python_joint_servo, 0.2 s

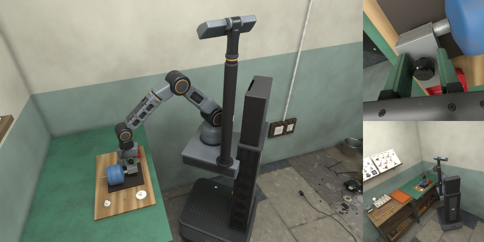R joints -51 34 93 0 53 112, 369 385 111, 0 0 -100, 88 48 0, 36. Torso joints 488. Base. Camera -269 1034 931, 38 -74 -56, -91 -42 -6
arm.servo_j([-0.893, 0.587, 1.630, 0.003, 0.924, 1.963])
arm.gripper.move(0.036)
torso.move(0.488)
base.move(0.000, 0.000, 0.000)

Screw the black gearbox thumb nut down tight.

arm.servo_j([-0.893, 0.588, 1.628, 0.003, 0.926, 1.466])
